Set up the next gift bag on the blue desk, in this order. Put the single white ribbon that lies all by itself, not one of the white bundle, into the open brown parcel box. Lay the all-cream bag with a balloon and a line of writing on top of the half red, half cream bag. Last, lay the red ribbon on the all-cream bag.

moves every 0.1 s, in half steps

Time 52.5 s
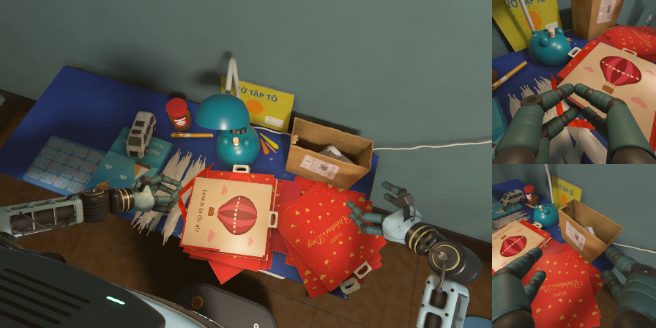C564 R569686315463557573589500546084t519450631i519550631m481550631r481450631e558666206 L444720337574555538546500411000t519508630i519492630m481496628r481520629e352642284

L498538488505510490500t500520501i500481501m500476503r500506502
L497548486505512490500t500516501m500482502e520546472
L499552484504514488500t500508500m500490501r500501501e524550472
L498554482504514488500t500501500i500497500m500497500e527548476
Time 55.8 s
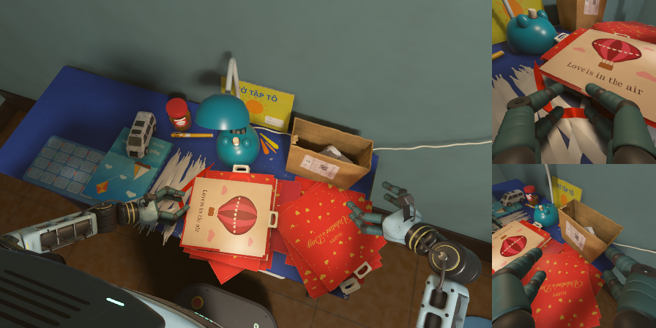C564 R569686315463557573589500546084t519450631i519550631m481550631r481450631e558666206 L445738334583545532536500407027t519522632i519479631m481478631r481522631e362659277

Lt500494500i500506500m500505500r500495500
Lt500494500i500506500m500506500r500495500
Lt500494500i500506500m500506500r500495500
Lt500494500i500506500m500506500r500495500
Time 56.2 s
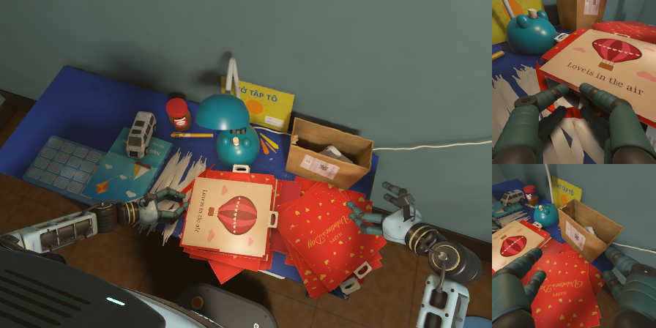C564 R569686315463557573589500546084t519450631i519550631m481550631r481450631e558666206 L445738334583545532536500407011t519513632i519486631m481482632r481516631e362659277

Lt500494500i500506500m500507500r500495500
Lt500494500i500506500m500507500r500495500
Lt500494500i500506500m500507499r500495500
Lt500494500i500506500m500508499r500495500
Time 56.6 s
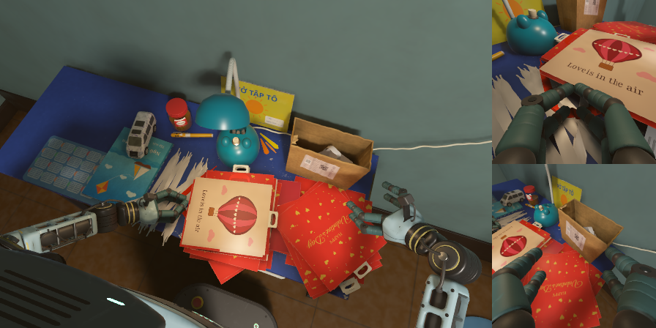C564 R569686315463557573589500546084t519450631i519550631m481550631r481450631e558666206 L445738334583545532536500407000t519507632i519492632m481488632r481511631e362659277

Lt500493499i500506499m500508499r500494500
Li500507499r500494500
Lm500507499r500494499
Lm500502499r500493499
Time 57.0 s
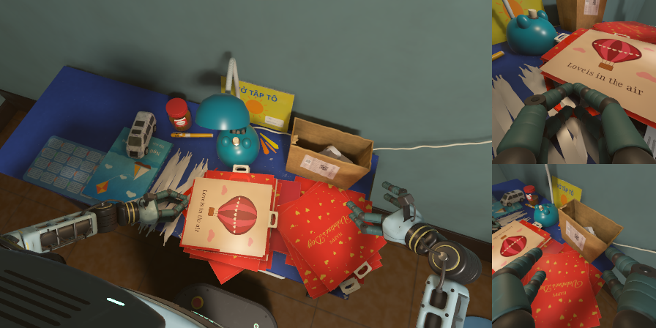C564 R569686315463557573589500546084t519450631i519550631m481550631r481450631e558666206 L445738334583545532536500407000t519505633i519492634m481491633r481507632e362659277

Lt499492496i500512495m500509496r500491496
Lt499482490i500527484m500525486r500476486
Lt500471481i500540468m500539471r500463471
Lt500466473i500547455m500547458r500456458
